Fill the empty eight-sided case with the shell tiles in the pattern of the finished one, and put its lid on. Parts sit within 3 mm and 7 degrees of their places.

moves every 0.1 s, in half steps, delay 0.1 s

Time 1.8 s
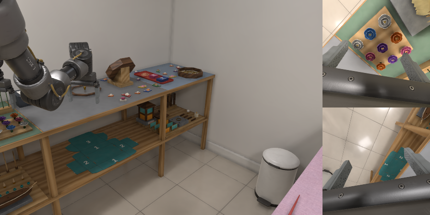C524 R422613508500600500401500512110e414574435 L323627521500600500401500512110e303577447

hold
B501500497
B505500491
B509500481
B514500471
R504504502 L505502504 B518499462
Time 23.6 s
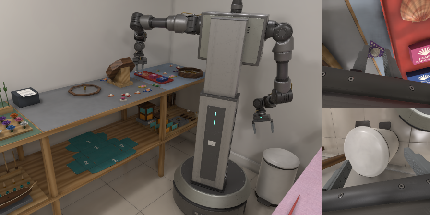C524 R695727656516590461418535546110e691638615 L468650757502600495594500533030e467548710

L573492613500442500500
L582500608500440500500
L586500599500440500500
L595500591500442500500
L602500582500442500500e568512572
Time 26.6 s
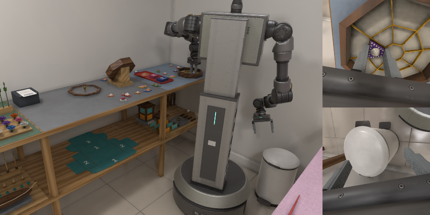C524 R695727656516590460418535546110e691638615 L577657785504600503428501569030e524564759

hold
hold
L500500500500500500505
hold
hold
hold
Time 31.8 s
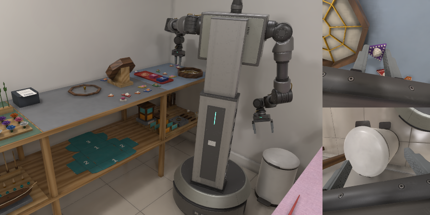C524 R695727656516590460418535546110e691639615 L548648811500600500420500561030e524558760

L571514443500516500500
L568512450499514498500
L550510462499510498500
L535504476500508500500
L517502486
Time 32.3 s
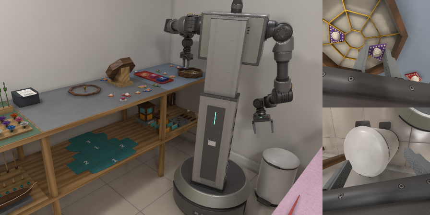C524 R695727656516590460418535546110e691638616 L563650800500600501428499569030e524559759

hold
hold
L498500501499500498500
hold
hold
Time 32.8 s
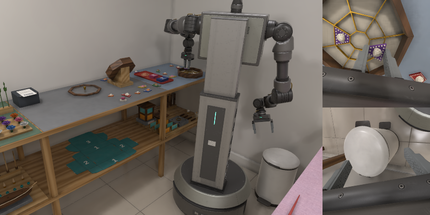C524 R695727656516590460418535546110e691638616 L563651799500600500428500570030e524559759

L502510499
L502522499498500501500
L499528498
L500526500
L500520500
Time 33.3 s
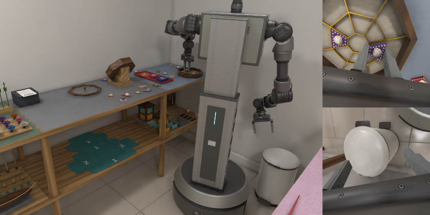C524 R695727656516590460418535546110e691638615 L564656799500600499428501570030e526562759

L500510500
L500504500
hold
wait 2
L500500500500500500505
hold
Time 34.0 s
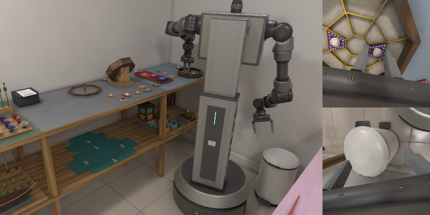C524 R695727656516590460418535546110e691638616 L564657799500600499428500570030e526563759

hold
hold
hold
hold
L499470498
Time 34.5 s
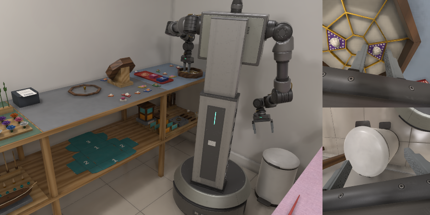C524 R695727656516590460418535546110e691638616 L564657799500600499428501570035e526563759

L496444498500500500504
L479454496
L454482487
L423496482
L395500477e416486465
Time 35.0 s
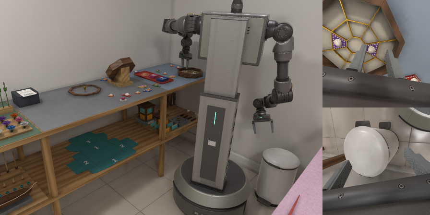C524 R695727656516590460418535546110e691638615 L554649797500600499428500570039e516559756

L375500470e405486455
L368500467500502500500e401486443
L366500466e408486439
L367500468500502500500
L365500469500502500500
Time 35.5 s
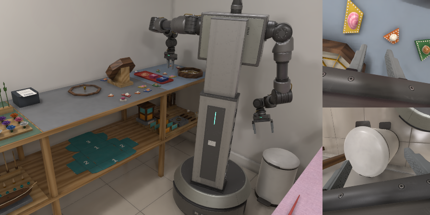C524 R695727656516590460418535546110e691639615 L520649789500600499429500571039e491555742

L367500468
L367498468
L367500468500502500500
L365500469
L365500469
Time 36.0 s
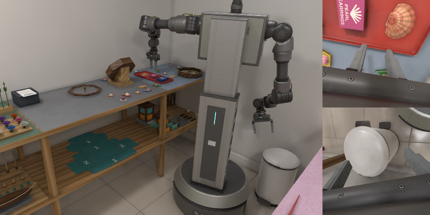C524 R695727656516590460418535546110e691639615 L480649779500600499430501572039e477552726

L367500468501502502500
L367500468
L367508468
L369518468
L384524474500502500500
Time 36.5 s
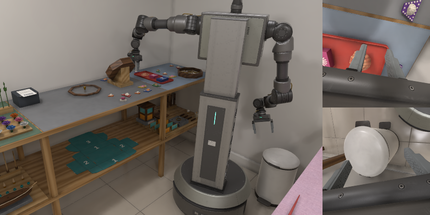C524 R695727656516590460418535546110e691639615 L448651771500600500431500572039e474553722

L402526477e530540536
L429516485e527538528
L454504492e522534518
L476502495501500502500e511522507
L492502498e503508501
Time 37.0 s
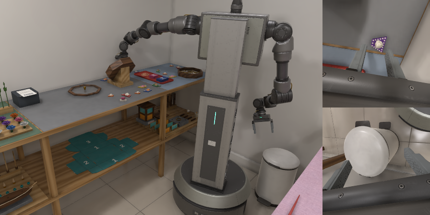C524 R695727656516590460418535546110e691638615 L431655767500600500432500573039e480563728

hold
hold
L500514500500498500500
L498528501
L498530501500498500500
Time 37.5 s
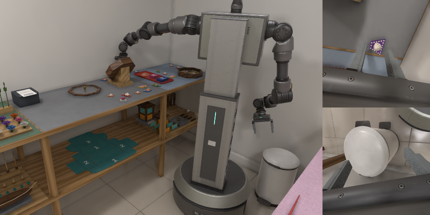C524 R695727656516590460418535546110e691638615 L431659767500600500431500572039e481566729

L500526500500498500497
L500516500
L500508500
L500502500501500502497
hold
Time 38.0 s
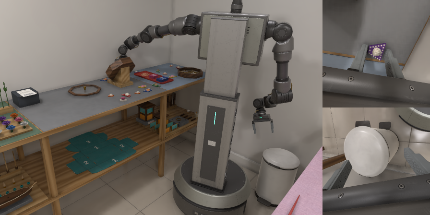C524 R695727656516590460418535546110e691638615 L431662767500600500430500572033e483570729

L500500500500500500497
hold
L500500500500500500497
hold
L500500500500500500497
L500500500500500500497
L500500500500500500497
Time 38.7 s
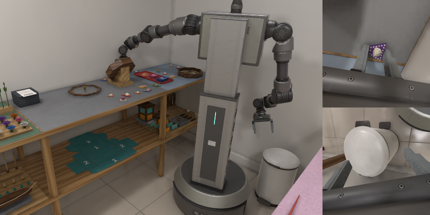C524 R695727656516590460418535546110e691638615 L431662767500600500430500572030e483570729

L502494499500500500497
L507468501500500500497
L519442505500504500500
L554438511500514500500
L592450517500526500500
L614470523500534500500
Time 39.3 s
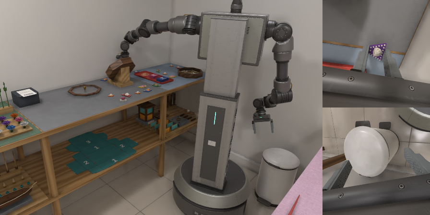C524 R695727656516590460418535546110e691638615 L438652769500600500435500576030e474554723

L623488527500538500500
L627500529499538498500
L627502529499538498500
L626500527499538498500
L628500526499538498500
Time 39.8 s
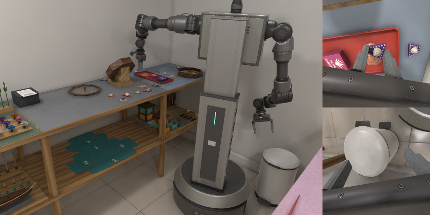C524 R695727656516590460418535546110e691638615 L474649777500600500469500595030e474551723

L626500527500538500500
L623500527500538500500e536502551
L626500527499538498500
L626498527499538498500
L625500526500536500500
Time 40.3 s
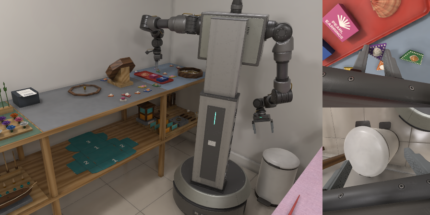C524 R695727656516590460418535546110e691639615 L504649784500600500500500600030e484552735

L626500527500536500500
L626500527500538500500
L624500528500538500500
L626500527499538498500
L625500526499538498500e592502553
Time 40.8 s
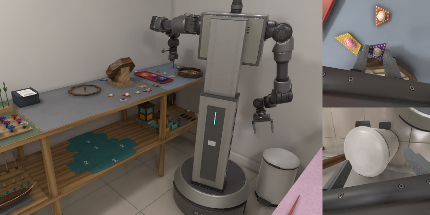C524 R695727656516590460418535546110e691639615 L541649792500600500538500593030e504555751

L625502526500538500500e598502548
L623504527502536499500e603502543
L611506525502532499500
L592504521500528500500
L567504513500522500500
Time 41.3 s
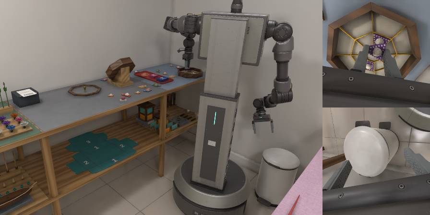C524 R695727656516590460418535546110e691638616 L569650798500600500563500578030e530556762

L544502509502514499500
L521500504
L505500502500502500500
hold
hold
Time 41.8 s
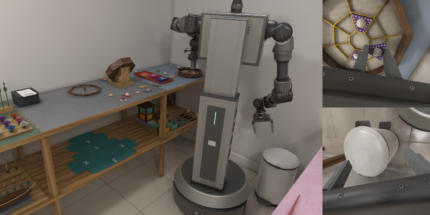C524 R695727656516590460418535546110e691638616 L577651800500600500570500572030e536556763

L499510498501498502500
L501522497504498502500
L501528497
L500526500
L498520501
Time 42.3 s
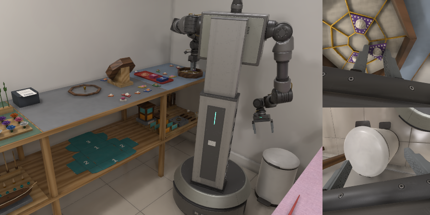C524 R695727656516590460418535546110e691638616 L578655799499600501569500572030e537559763

L500512500
hold
L500500500
hold
hold
L500500500500500500505
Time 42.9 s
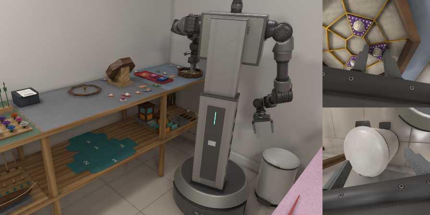C524 R695727656516590460418535546110e691638616 L577657800499600502569500572030e538560763

hold
hold
hold
hold
hold
L500470500
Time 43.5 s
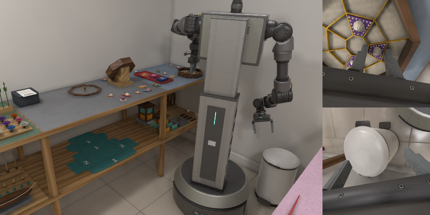C524 R695727656516590460418535546110e691638616 L577657800499600502569500572035e538560763

L498446497500500500539
L487456482
L469482462
L449496439500496500500
L434500420498494501500e412494474
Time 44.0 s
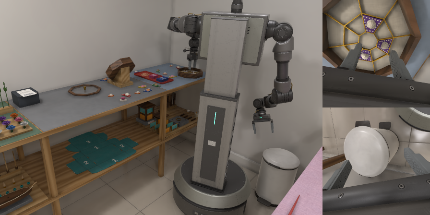C524 R695727656516590460418535546110e691638616 L572649792499600502568499573072e526556760

L421500405498494501500e399492463
L418500397499494498500e393498453
L415500394499494498500e392498444
L415500394497494499500e402494441
L415500394498492501500
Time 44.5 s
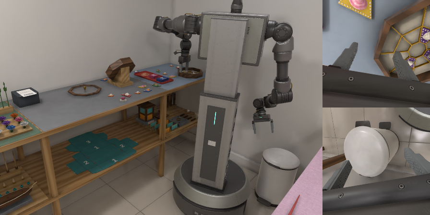C524 R695727656516590460418535546110e691638615 L550649765499600502564499577074e498554747

L418502395498492501500
L415500394497494499500
L415500394497494499500
L414500393499494498500
L415500394499494498500
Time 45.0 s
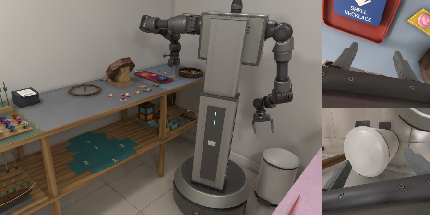C524 R695727656516590460418535546110e691638615 L525649734500600501559499581074e475552724

L415500394498494501500
L418500395498492501500e440466373
L418500395500492500500e445462359
L416502396499494498500e458458345
L416510396499494498500e473462347
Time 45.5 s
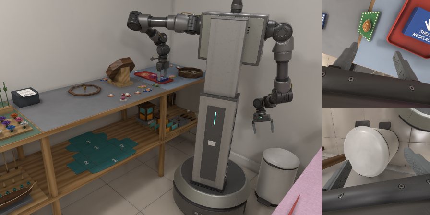C524 R695727656516590460418535546110e691638615 L502650706500600500553500585074e460542688

L419518401500494500500e488468353
L428522410500494500500e499480369
L438522423e507490390
L455514445500498500500
L469506462500498500500
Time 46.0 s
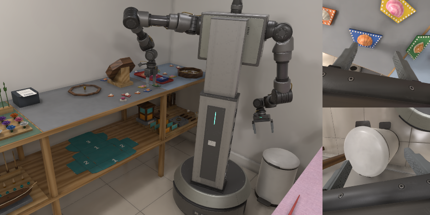C524 R695727656516590460418535546110e691639615 L486655686500600500550500587074e459537656

L485502481
hold
hold
hold
hold
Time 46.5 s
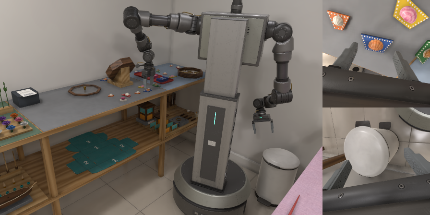C524 R695727656516590460418535546110e691639615 L485655684500600500549500587074e460537653

L500514500498498501500
L498530501
L497532502500498500500
L498526501500498500497
L500516500
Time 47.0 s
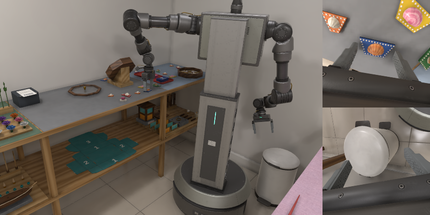C524 R695727656516590460418535546110e691639615 L485661684500600500548500588074e459541655

L502508499
L502504499500500500497
L500502500
L498500501500500500497
hold
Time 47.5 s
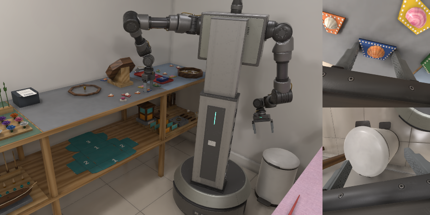C524 R695727656516590460418535546110e691639615 L485662684500600499548500588065e459543656

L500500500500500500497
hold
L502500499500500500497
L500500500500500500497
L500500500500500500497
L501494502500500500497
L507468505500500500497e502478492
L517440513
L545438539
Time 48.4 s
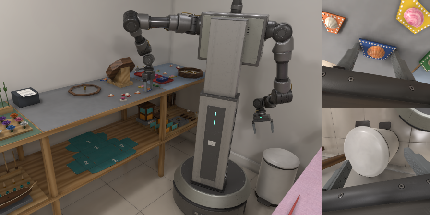C524 R695727656516590460418535546110e691639615 L486658685500600500548500588065e459538655

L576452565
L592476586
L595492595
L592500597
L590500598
